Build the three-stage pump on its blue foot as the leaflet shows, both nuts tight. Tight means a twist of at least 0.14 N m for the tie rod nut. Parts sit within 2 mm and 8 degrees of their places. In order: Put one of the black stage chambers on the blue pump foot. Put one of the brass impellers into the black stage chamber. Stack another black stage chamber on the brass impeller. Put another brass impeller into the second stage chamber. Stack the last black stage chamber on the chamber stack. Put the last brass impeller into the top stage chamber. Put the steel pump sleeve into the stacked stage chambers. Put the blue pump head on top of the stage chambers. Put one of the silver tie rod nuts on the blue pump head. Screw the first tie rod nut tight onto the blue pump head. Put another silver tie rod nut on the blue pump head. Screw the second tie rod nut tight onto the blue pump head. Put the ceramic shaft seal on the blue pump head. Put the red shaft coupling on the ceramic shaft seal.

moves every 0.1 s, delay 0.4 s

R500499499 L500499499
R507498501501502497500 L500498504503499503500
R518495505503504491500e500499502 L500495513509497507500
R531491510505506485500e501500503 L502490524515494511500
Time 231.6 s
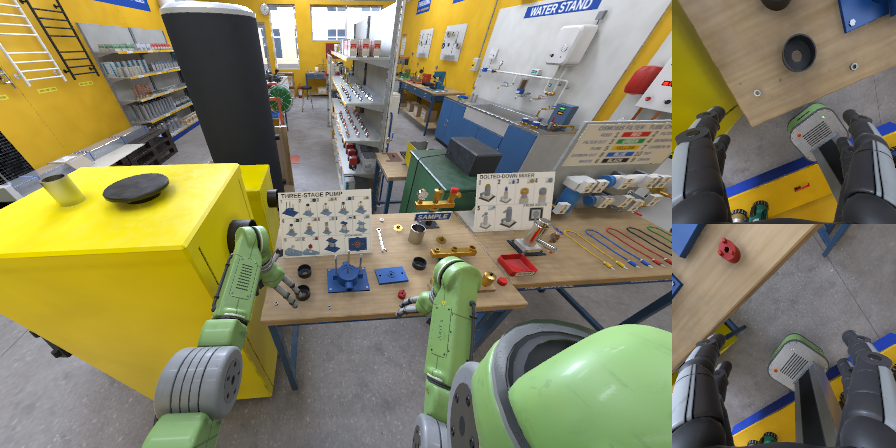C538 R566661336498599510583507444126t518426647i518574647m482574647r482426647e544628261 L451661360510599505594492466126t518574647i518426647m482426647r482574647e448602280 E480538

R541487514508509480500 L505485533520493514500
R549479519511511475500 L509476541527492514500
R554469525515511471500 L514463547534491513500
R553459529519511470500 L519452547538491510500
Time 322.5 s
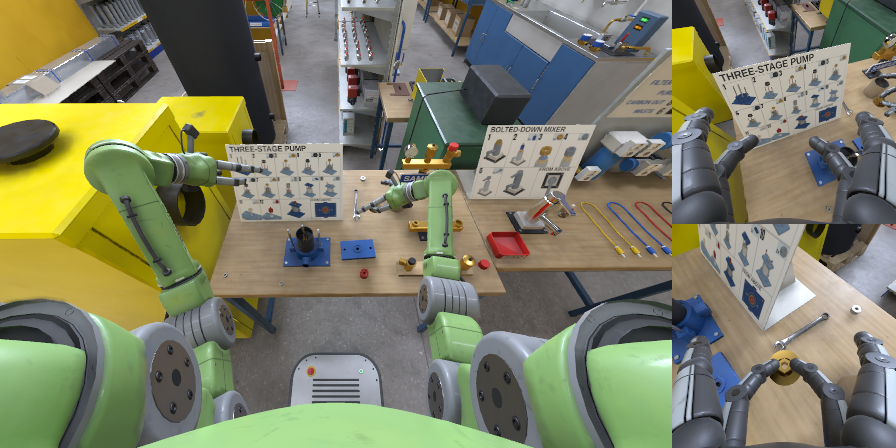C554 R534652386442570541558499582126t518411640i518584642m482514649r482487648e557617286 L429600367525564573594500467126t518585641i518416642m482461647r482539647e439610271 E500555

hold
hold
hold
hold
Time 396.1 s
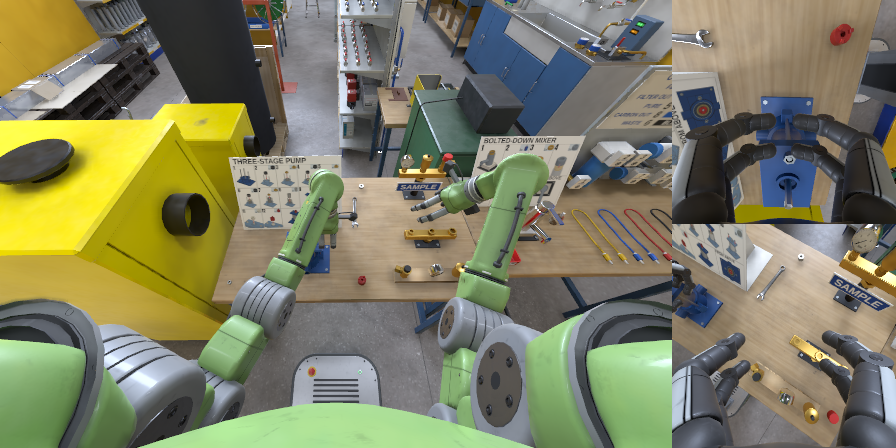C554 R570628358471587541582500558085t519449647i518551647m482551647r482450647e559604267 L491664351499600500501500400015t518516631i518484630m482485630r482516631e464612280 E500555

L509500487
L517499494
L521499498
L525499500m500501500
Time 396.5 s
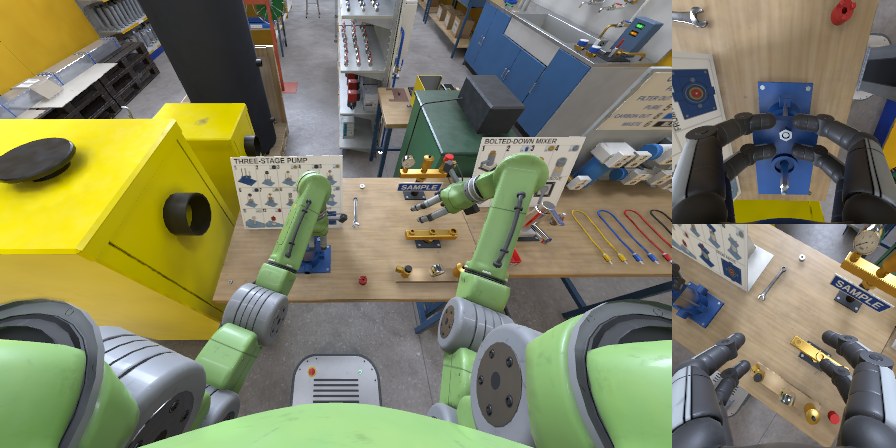C554 R570628358471587541582500558085t519449647i518551647m482551647r482450647e560604268 L485664349500600500502500400015t518516631i518484630m482484630r482516631e462613277 E500555

L517501507m500506498
L506500514
L492499510m500501500
Re500499501 L481499503e494505501
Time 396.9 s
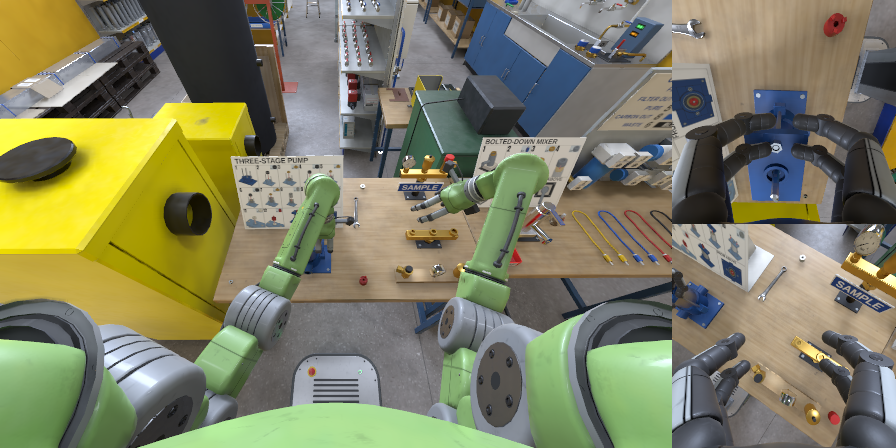C554 R570628358472587541582500558085t519449647i518551647m482551647r482450647e561604268 L493664347500600500502500400015t518516631i518484630m482480632r482516631e464613275 E500555

L476499499
L476500497
L485500491r500495498
L497500485r500498499
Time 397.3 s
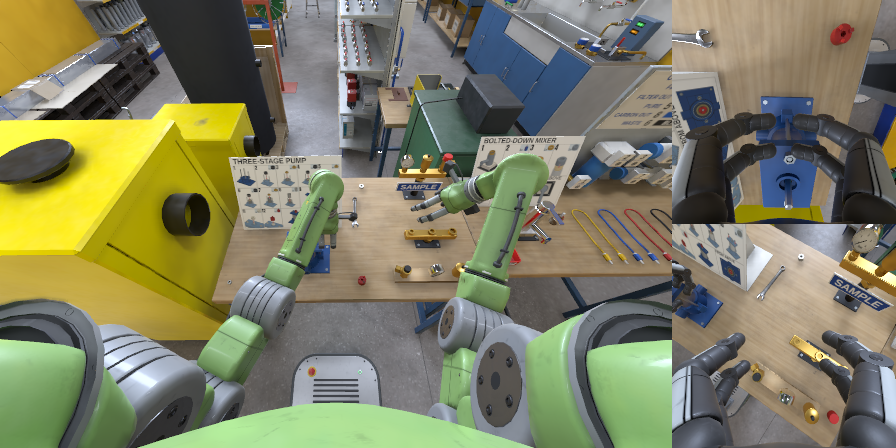C554 R570628358471587541582500558085t519449647i518551647m482551647r482450647e559604267 L492664351499600500501500400015t518516631i518484630m482485630r482516631e464612280 E500555

L509499488
L517499494
L521499498
L523500500
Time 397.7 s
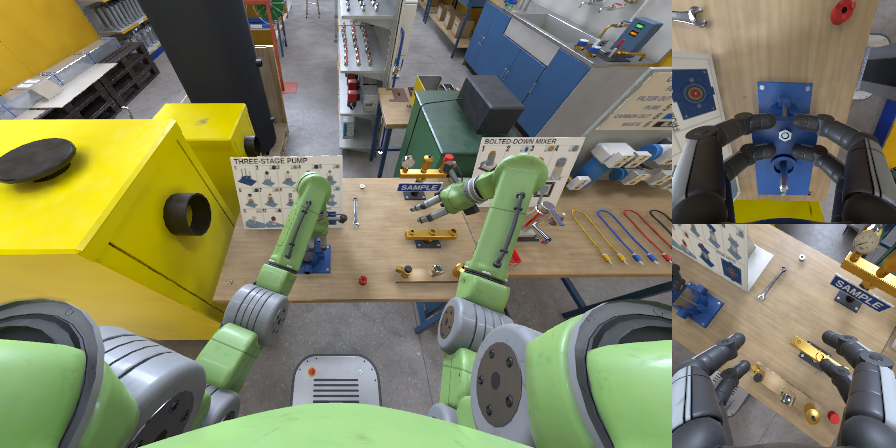C554 R570628358471587541582500558085t519449647i518551647m482551647r482450647e560604268 L486664349500600500502500400015t518516631i518484630m482484631r482516631e462614277 E500555

L514501506m500506498
L503499513m500503499
L491499511
L482499504m500499500
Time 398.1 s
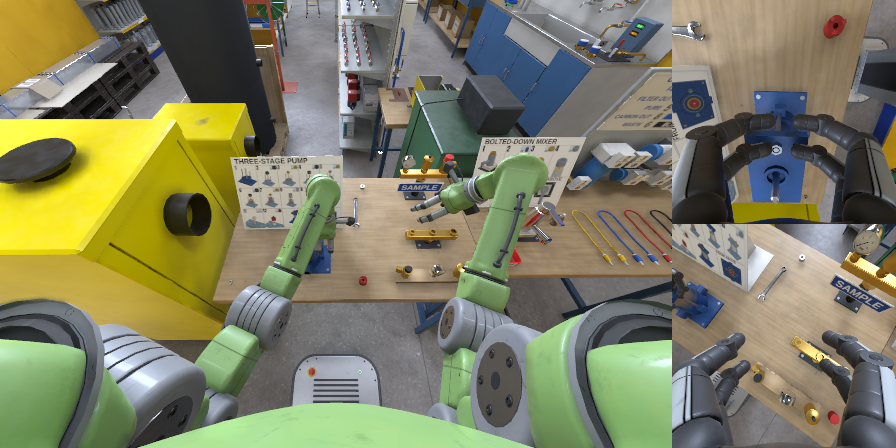C554 R570628358471587541582500558085t519449647i518551647m482551647r482450647e560604267 L491664347500600500502500400015t518516631i518484630m482480632r482516630e464614276 E500555

L478499499
L476499497r500497499
L485500491r500496499
L496500485
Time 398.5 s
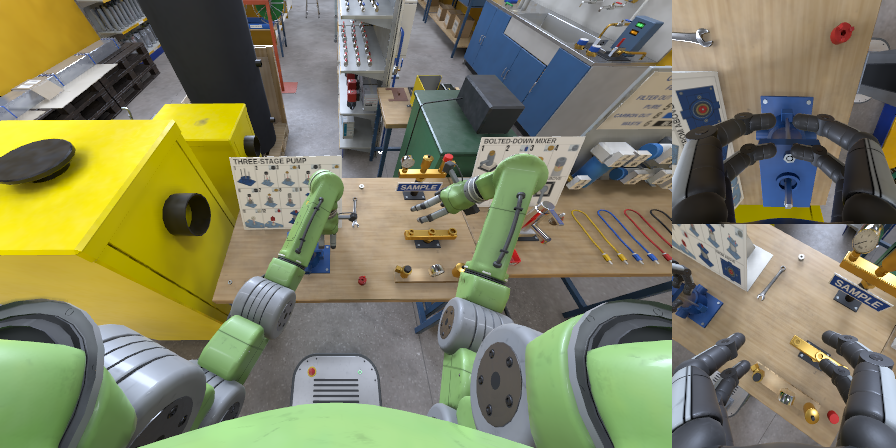C554 R570628358471587541582500558085t519449647i518551647m482551647r482450647e559604267 L492664351499600500501500400015t518516631i518484630m482485631r482516631e465613280 E500555

L509500488
L517499495
L514499502
L510500507m500504499
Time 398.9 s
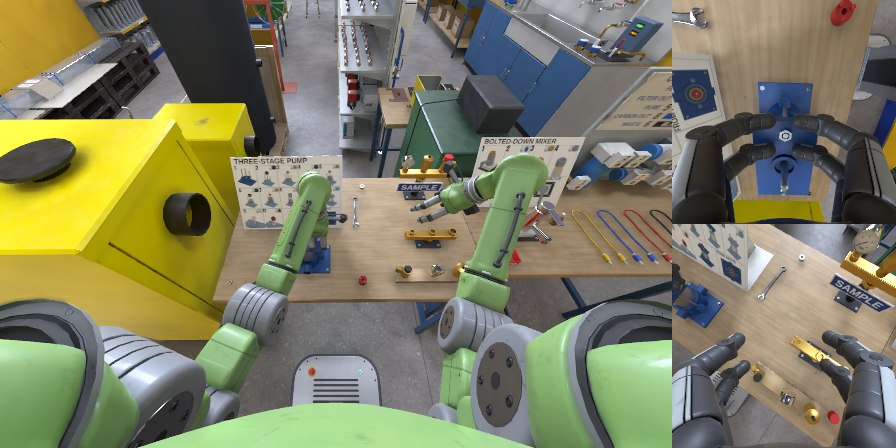C554 R570628358471587541582500558085t519449647i518551647m482551647r482450647e560604268 L486664349500600500502500400015t518516631i518484630m482484631r482516631e462614277 E500555

L510500509m500504499
L511499509
Re500499501 L499499504m500501500e501503506
L485499500
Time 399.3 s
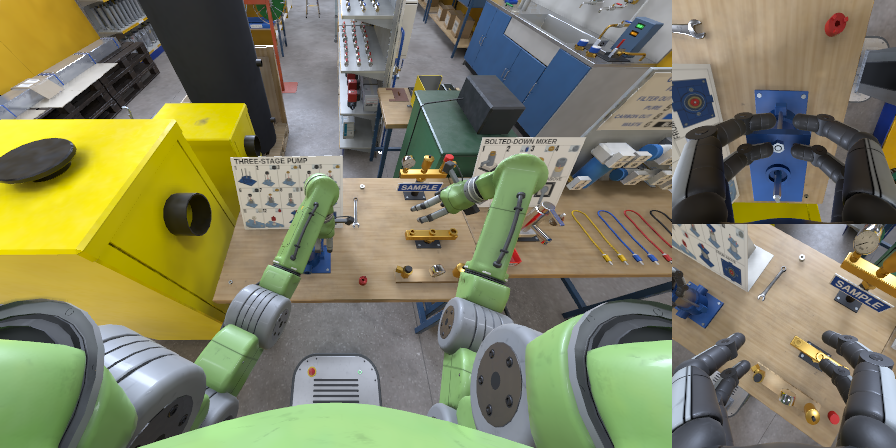C554 R570628358471587541582500558085t519449647i518551647m482551647r482450647e560604268 L490664348500600500502500400015t518516631i518484630m482481631r482516631e464613276 E500555

L485499495m500499500
L487500491
L488500493
L486500497
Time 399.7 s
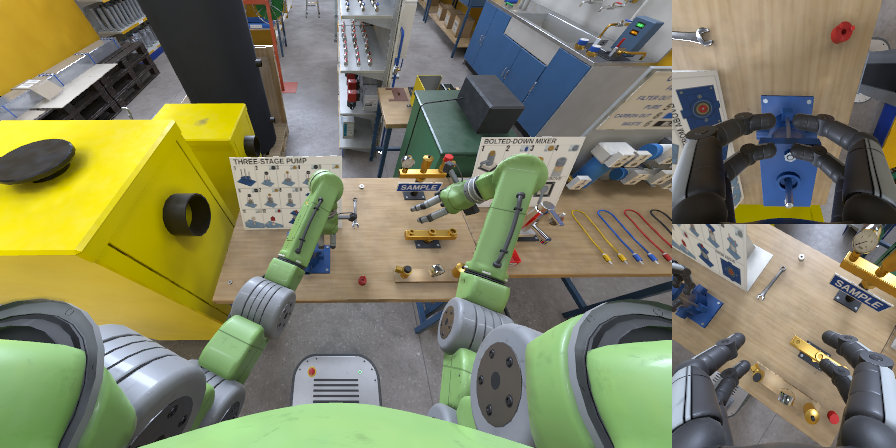C554 R570628358471587541582500558085t519449647i518551647m482551647r482450647e559604267 L492664351500600500501500400015t518516631i518484630m482485631r482516631e465613280 E500555

L490500499
hold
L500499499
hold
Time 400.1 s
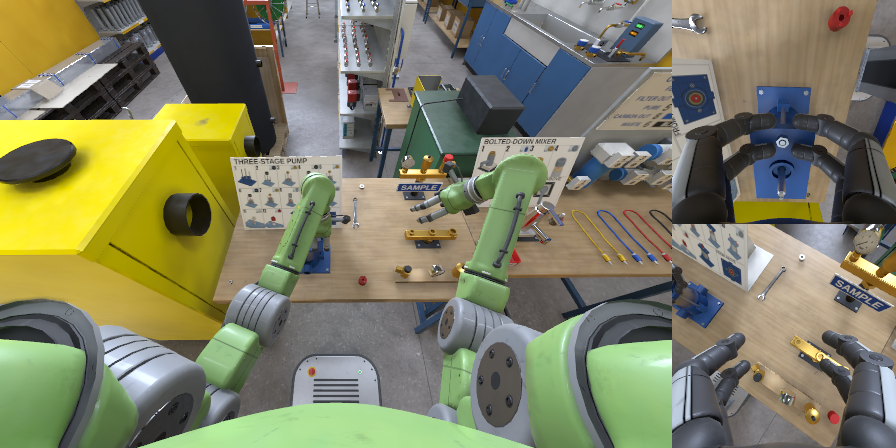C554 R570628358471587541582500558085t519449647i518551647m482551647r482450647e560604268 L487664349500600500502500400015t518516631i518484630m482484631r482516631e463614277 E500555

hold
hold
L499500495500500499500
L500500491
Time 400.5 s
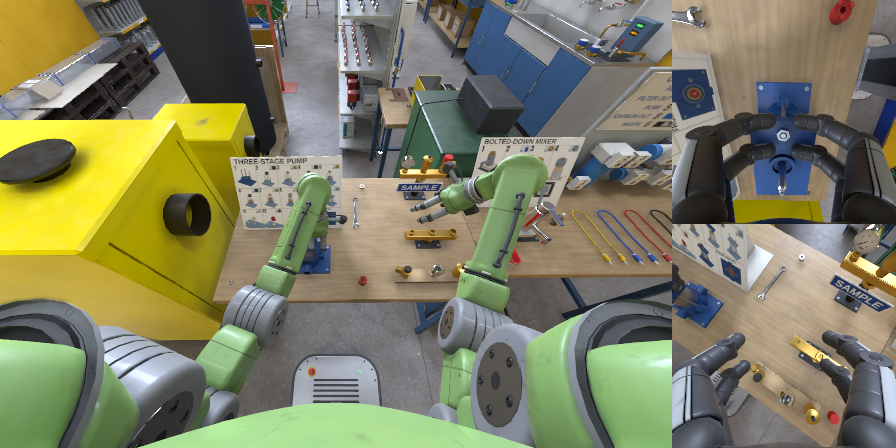C554 R570628358471587541582500558085t519449647i518551647m482551647r482450647e559604267 L485664349499600500501500400015t518516631i518484630m482484631r482516631e462615276 E500555

L508500493
L516499498
L514499503
L512500507m500503499
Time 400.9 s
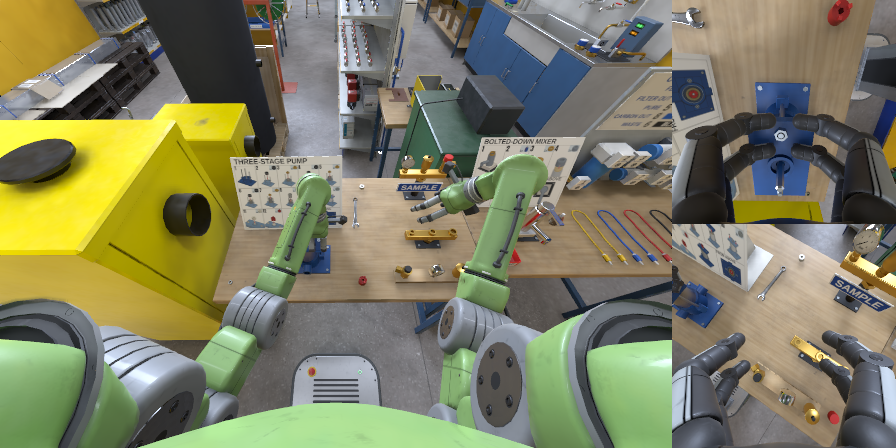C554 R570628358471587541582500558085t519449647i518551647m482551647r482450647e560604267 L485665348500600500501500400015t518516631i518484630m482484631r482516631e462615276 E500555

L511500509
L511499508
L499499504
L485499500
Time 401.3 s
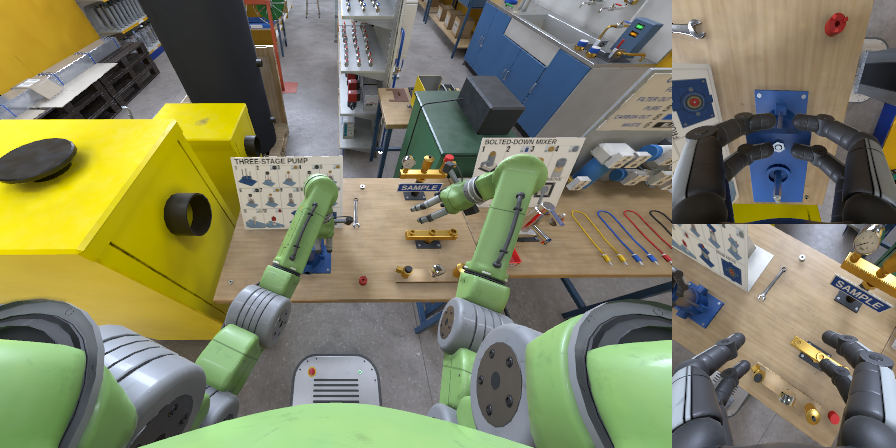C554 R570628358471587541582500558085t519449647i518551647m482551647r482450647e560604267 L491665348500600500502500400015t518516631i518484630m482482631r482516631e464614276 E500555

L485499495
L487500491
L488500494
L486500497
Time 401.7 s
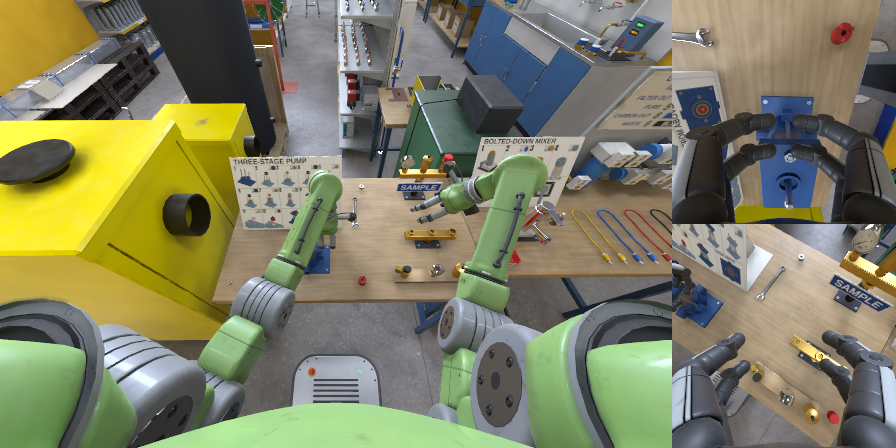C554 R570628358471587541582500558085t519449647i518551647m482551647r482450647e559604267 L492665351500600500502500400015t518516631i518484630m482484630r482516631e464613280 E500555

L490500499
hold
hold
hold
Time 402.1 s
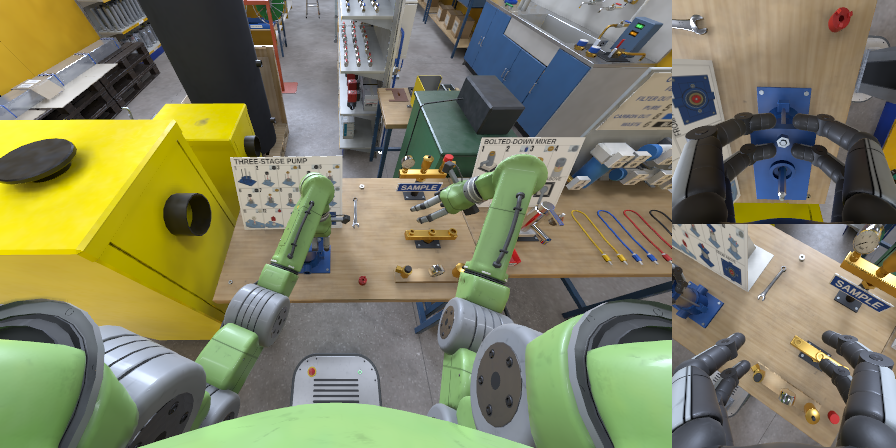C554 R570628358471587541582500558085t519449647i518551647m482551647r482450647e560604268 L487665349500600500502500400015t518516631i518484630m482484630r482516631e463614277 E500555

hold
hold
L499486499t500504500i500496500m500496500r500504500
L499472499
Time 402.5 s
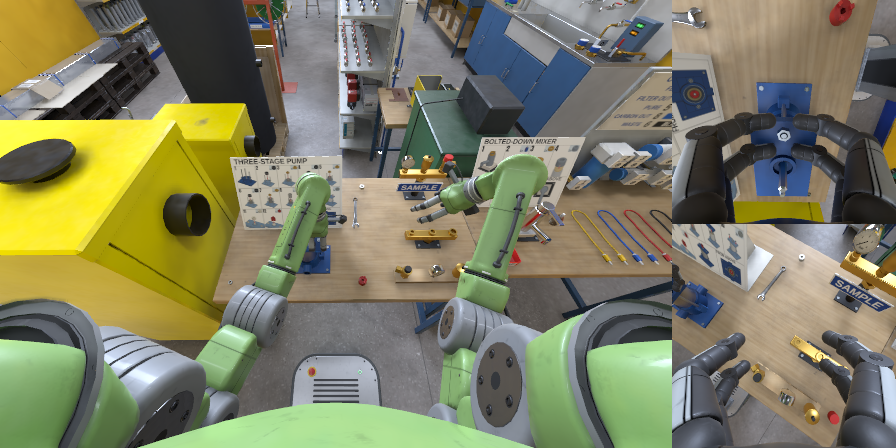C554 R570628358471587541582500558085t519449647i518551647m482551647r482450647e559604267 L485665349500600500501500400015t518516631i518484630m482484630r482516631e461614276 E500555

L499460499500502500500m500496500
L495458497500504500500
L479476493500506500500e493491496
Re501501502 L462499489499507500500e486508489
L453513487499506500500
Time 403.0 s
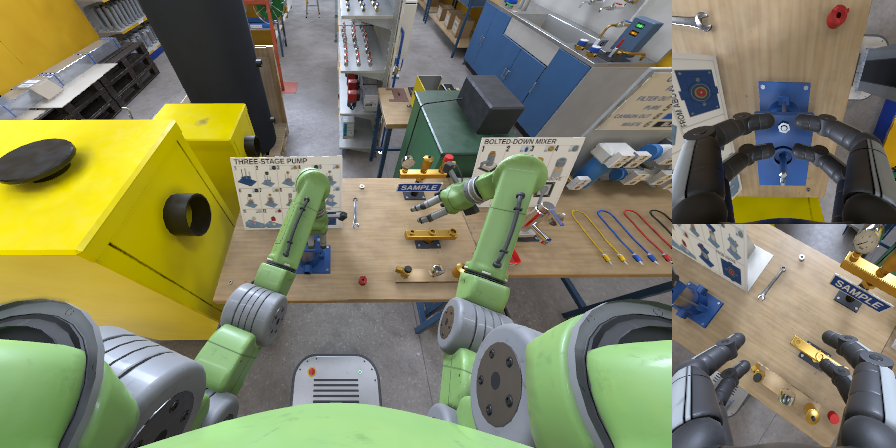C554 R570628358471587541582500558085t519449647i518551647m482551647r482450647e560604267 L485659349500600500501500400021t518519631i518482630m482482630r482518631e462611277 E500555

L451518487499505500500
L452520487500505501500
L453520487500505501500
L454520487500504501500
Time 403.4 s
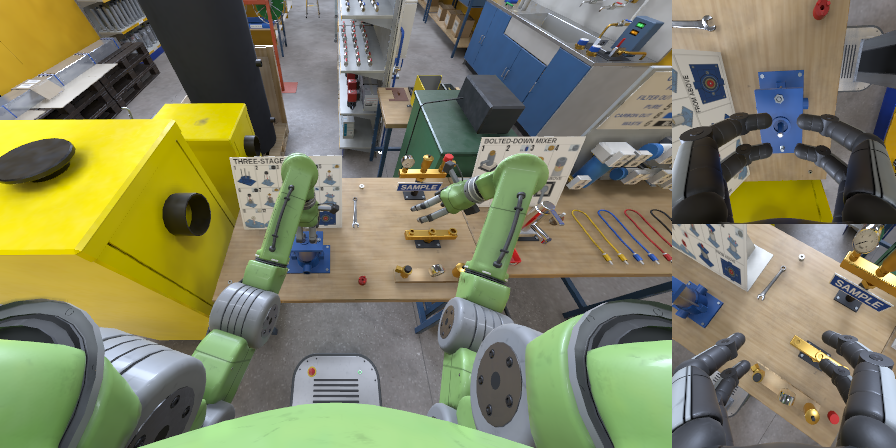C554 R570628358471587541582500558085t519449647i518551647m482551647r482450647e559604268 L479648347500600501495501400023t518520631i518480630m482480630r482520631e458607274 E500555

L454519487500504501500
Re500499501 L454519487500505501500e491518491
L453520487500505500500
L453520487500505500500
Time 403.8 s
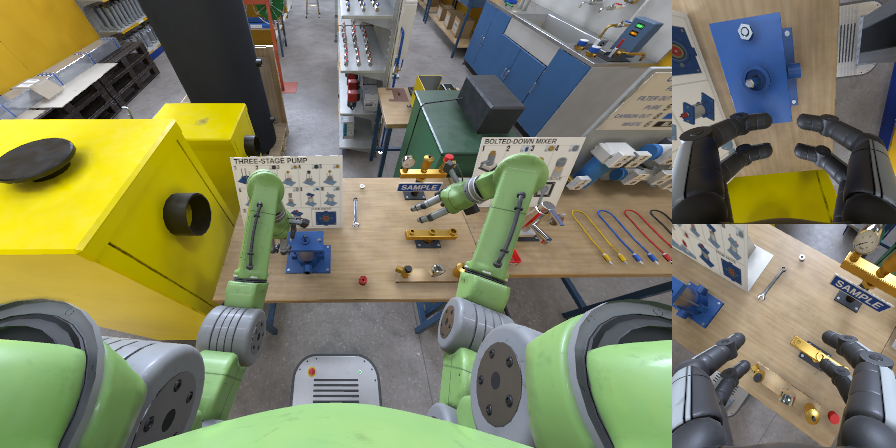C554 R570628358471587541582500558085t519449647i518551647m482551647r482450647e560604268 L457657341501600500485500401023t518520631i518480630m482480630r482520631e453614267 E500555

L454519487500505501500
L454519487500505501500
L454519488500504501500
L454519488500504501500
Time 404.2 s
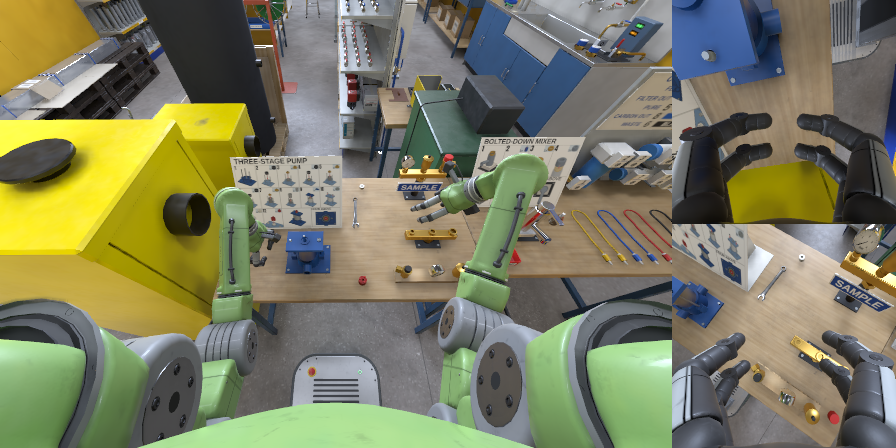C554 R570628358471587541582500558085t519449647i518551647m482551647r482450647e560604268 L436666336501600500479500402023t518520631i518480630m482480630r482520631e448622262 E500555

L455520488500505501500
L462524489500504502500
L471528491500503502500
L484527495
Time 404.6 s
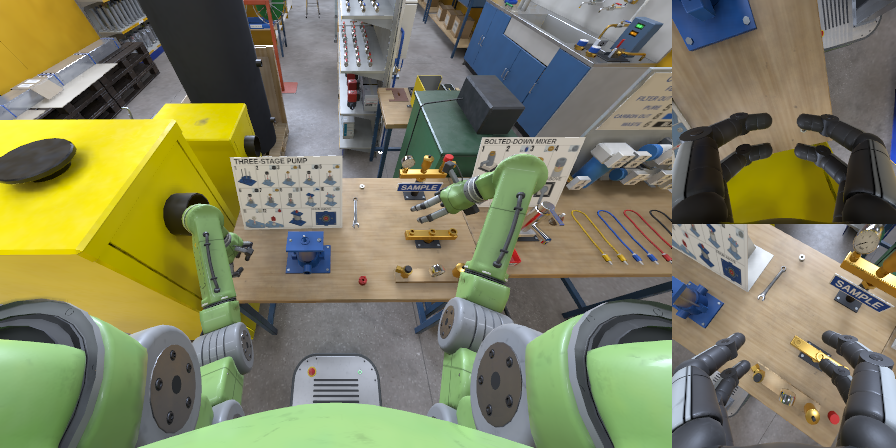C554 R570628358471587541582500558085t519449647i518551647m482551647r482450647e560604268 L416674331501600500472500404023t518520631i518480630m482480630r482520631e444627261 E500555

L494522498
L499512499501500501500
hold
hold
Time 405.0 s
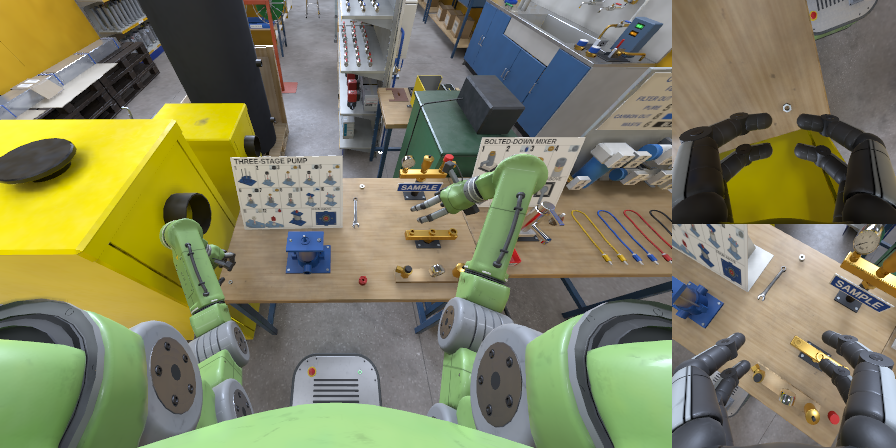C554 R570628358471587541582500558085t519449647i518551647m482551647r482450647e560604268 L400685326501600499466500406023t518520631i518480630m482480630r482520631e441631262 E500555

hold
hold
hold
hold
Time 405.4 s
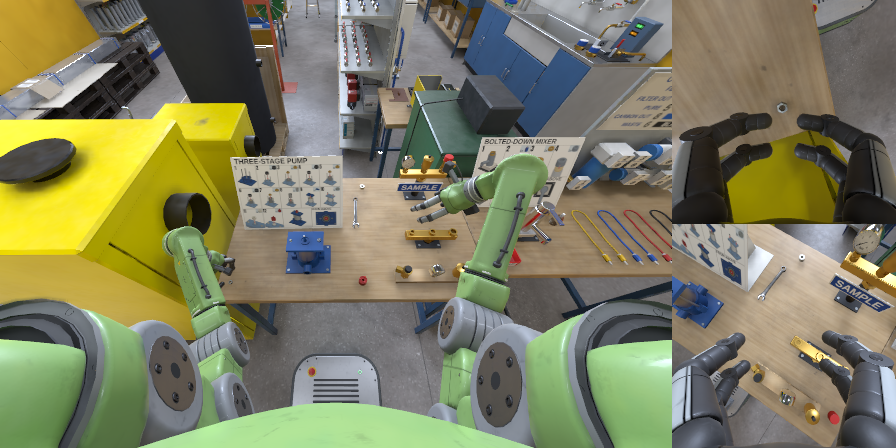C554 R570628358471587541582500558085t519449647i518551647m482551647r482450647e560604268 L398691326500600500465500406023t518520631i518480630m482480630r482520631e440633261 E500555

hold
hold
L501500500
hold
L501499499
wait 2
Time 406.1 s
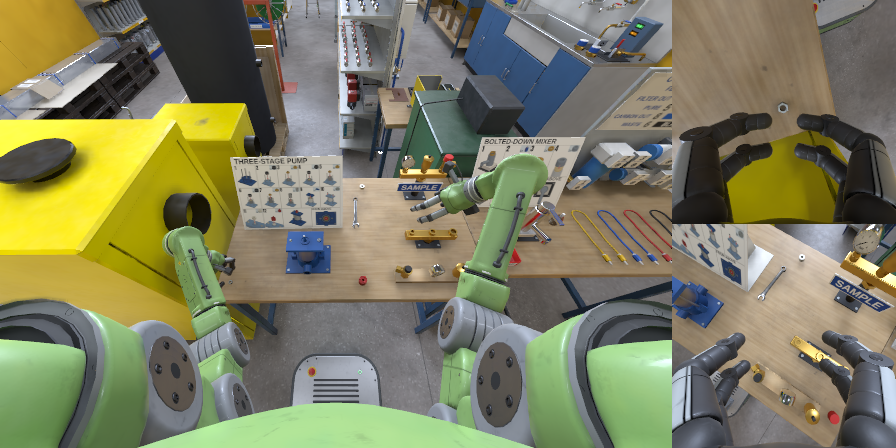C554 R570628358471587541582500558085t519449647i518551647m482551647r482450647e560604268 L398691326500600500465500406023t518520631i518480630m482480630r482520631e440633261 E500555

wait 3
L499506499500494500500
L499513498500489500500
L499514498500490500500
L499513498500494500500
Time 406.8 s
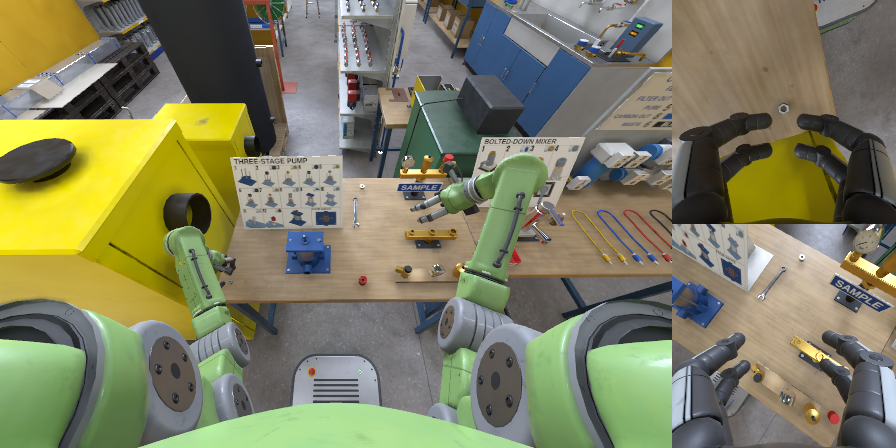C554 R570628358471587541582500558085t519449647i518551647m482551647r482450647e560604268 L399691326500600500465500406023t518520631i518480630m482480630r482520631e440633261 E500555

L500512498
L500511499
L500506499
L500501499
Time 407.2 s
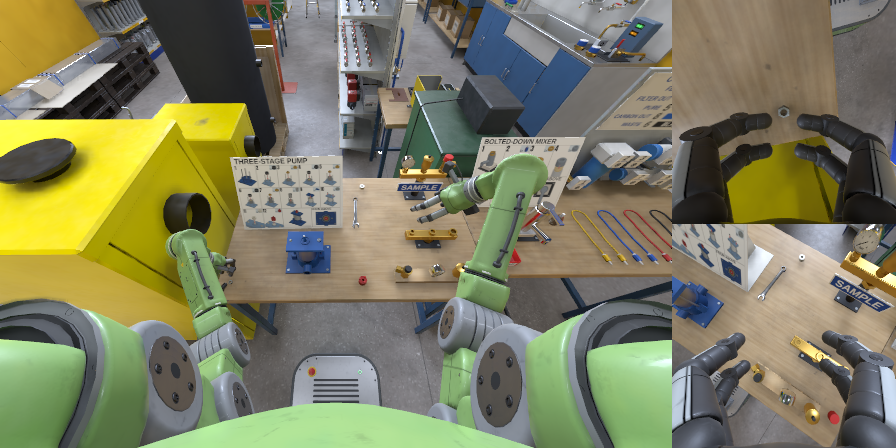C554 R570628358471587541582500558085t519449647i518551647m482551647r482450647e560604268 L398695326500600500475500403023t518520631i518480630m482480630r482520631e440633261 E500555

hold
hold
Lt500496500i500502500m500503500r500497500
Lt500494500i500505500m500505500r500495500
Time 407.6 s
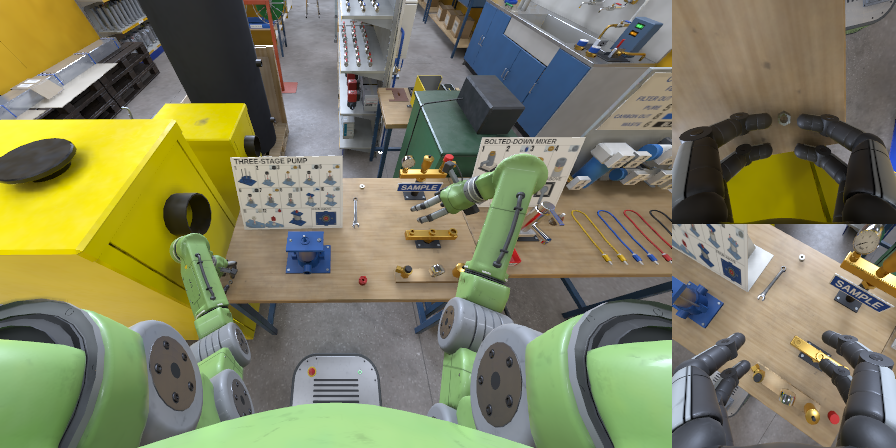C554 R570628358471587541582500558085t519449647i518551647m482551647r482450647e560604268 L398700326500600500478500402023t518520631i518480630m482480630r482520631e440634261 E500555

Lr500495500
Lt500496500i500505500m500505500r500495500
Li500505500m500505500r500495500
Lt500498500i500505500m500505500r500495500
Lt500497500i500505500m500505500r500495500
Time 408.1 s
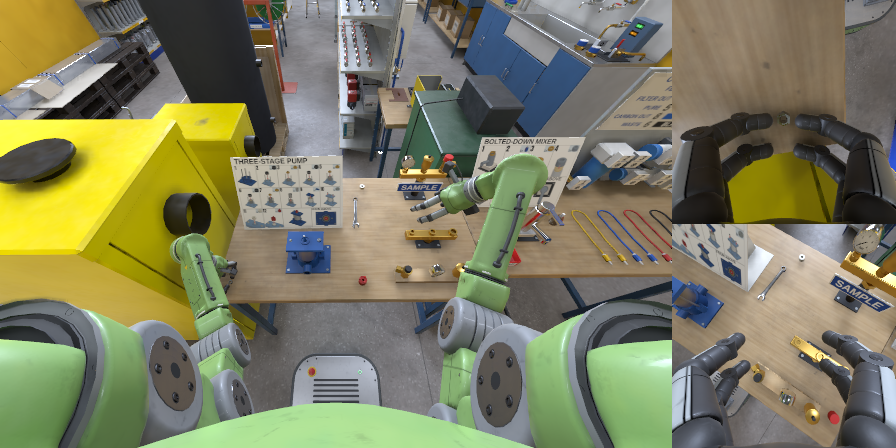C554 R570628358471587541582500558085t519449647i518551647m482551647r482450647e560604268 L398700325500600500478500402019t518517631i518482630m482482630r482518631e440634261 E500555

Lt500499500i500500501m500505500r500495500
Lt500501500m500505500r500495500
Li500500499m500505500r500495499
Lt500498499i500503499m500501499r500498499
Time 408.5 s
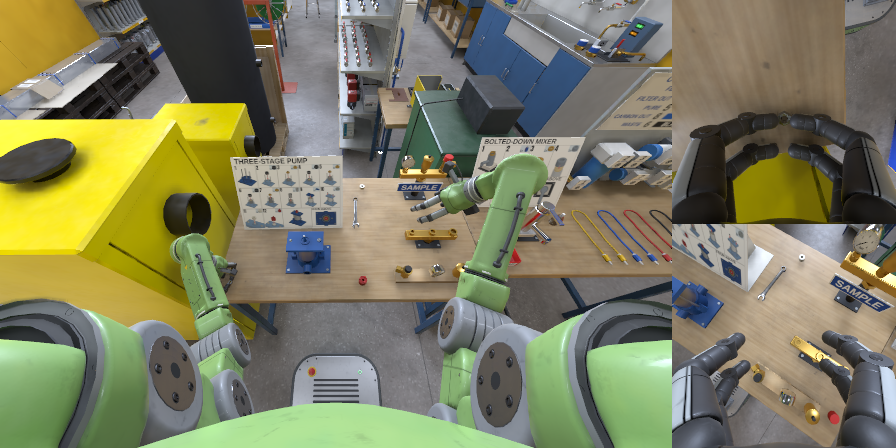C554 R570628358471587541582500558085t519449647i518551647m482551647r482450647e560604268 L398700325500600500478500402009t518513631i518488630m482488630r482512631e440634261 E500555

Lt500496498i500506497m500503497r500496497
Li500506497m500503497
Lt500495498i500507497m500504497r500495497
Lm500504498
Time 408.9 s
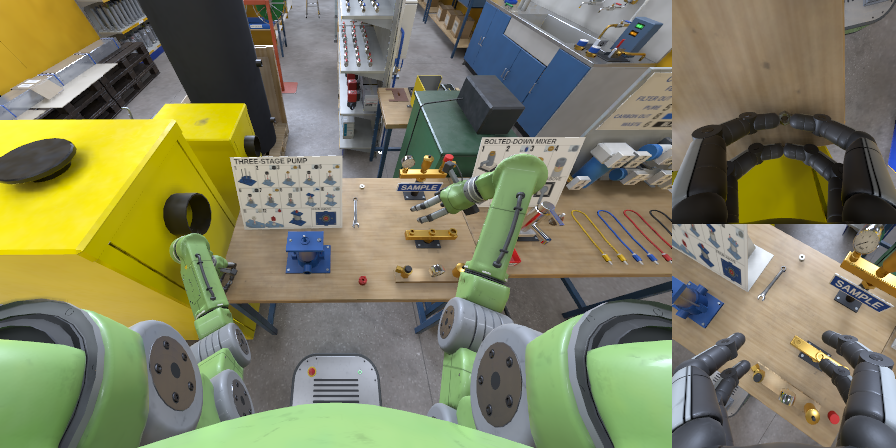C554 R570628358471587541582500558085t519449647i518551647m482551647r482450647e560604268 L398700326500600500478500402009t518513631i518488631m482493631r482507631e440634261 E500555

Lt500496498r500496498
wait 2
L500497499
L500493499
L500490500
L501489500
L504485500e501500500
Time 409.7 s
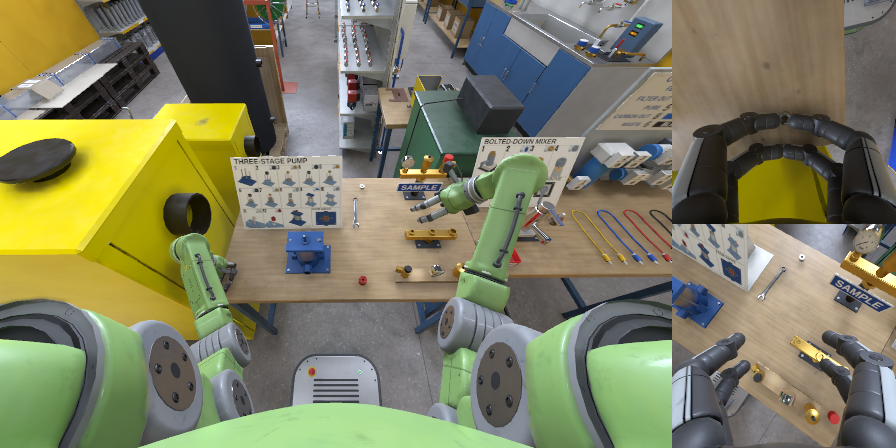C554 R570628358471587541582500558085t519449647i518551647m482551647r482450647e560604268 L398700326500600500478500402007t518512631i518489631m482493629r482506630e440634261 E500555

L509480503500501500500e502499501
L521477509500504500500
L532476513500506500500
L540475516499507500500
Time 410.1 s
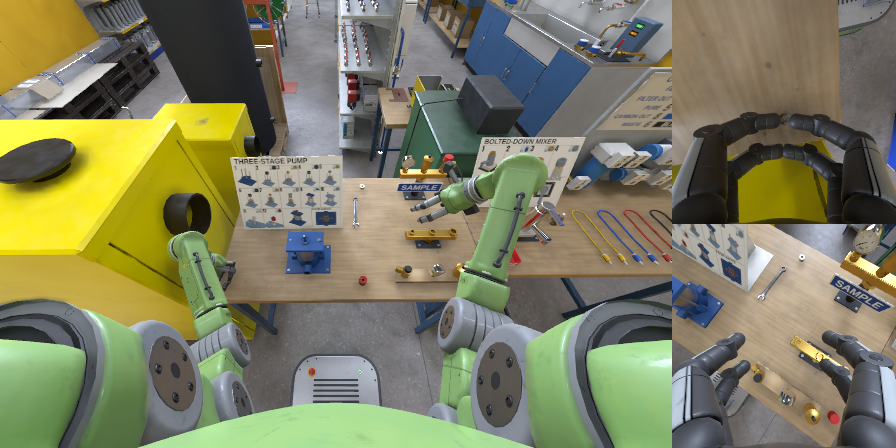C554 R570628358471587541582500558085t519449647i518551647m482551647r482450647e560604268 L398697325500600500478500402007t518512631i518489631m482493629r482506630e440633261 E500555

L543474518499508499500
L544473518499508499500
L544473518500508499500
L544473518500508499500
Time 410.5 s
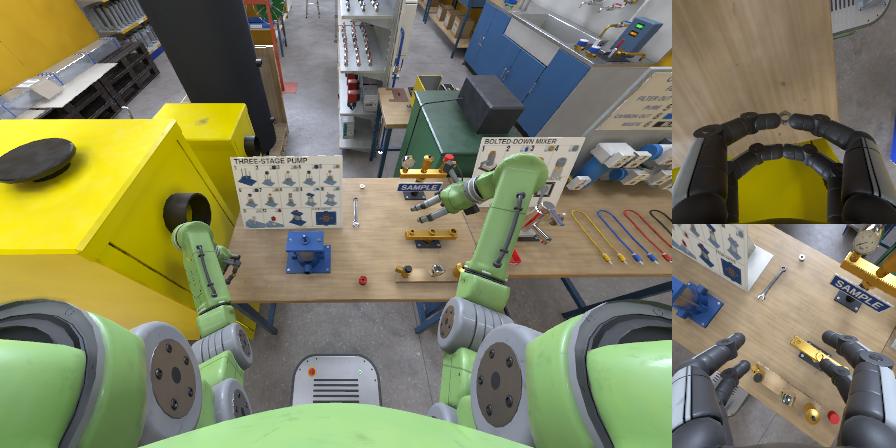C554 R570628358471587541582500558085t519449647i518551647m482551647r482450647e560604268 L407687329499600500473500404007t518512631i518489631m482493629r482506630e443632261 E500555

L543473518499508499500
L543472518499508499500
L543473518500508499500
L542474518500507499500e510485520
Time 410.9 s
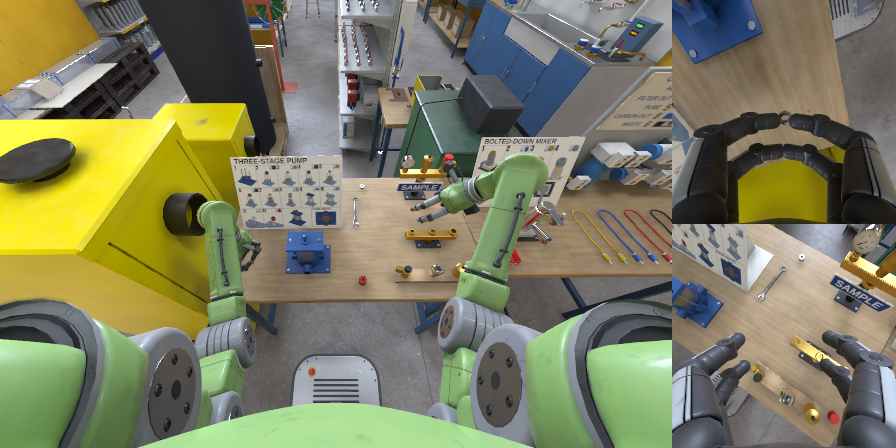C554 R570628358471587541582500558085t519449647i518551647m482551647r482450647e560604268 L425676337499600500462499407007t518512631i518489631m482493629r482506630e446627264 E500555

L538477516500507499500e510485521
L529484512500505499500
L519492507500504499500
L509497502
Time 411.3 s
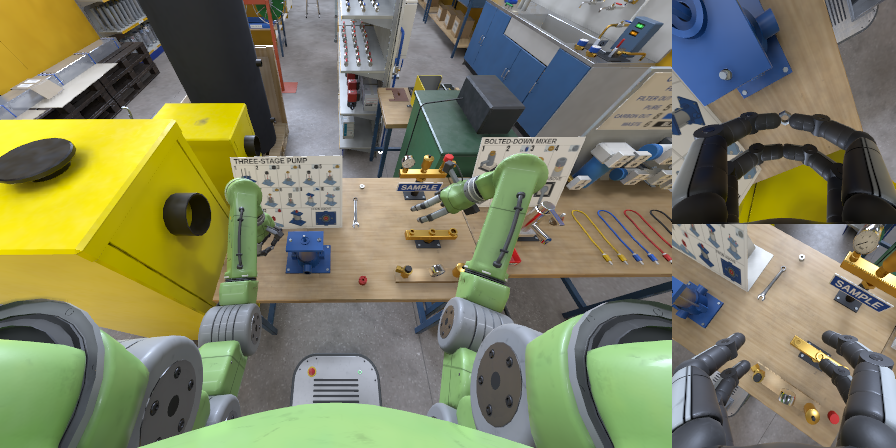C554 R570628358471587541582500558085t519449647i518551647m482551647r482450647e560604268 L444664346499600499451499413007t518512631i518489631m482493629r482506630e449620272 E500555

hold
hold
hold
L499500499
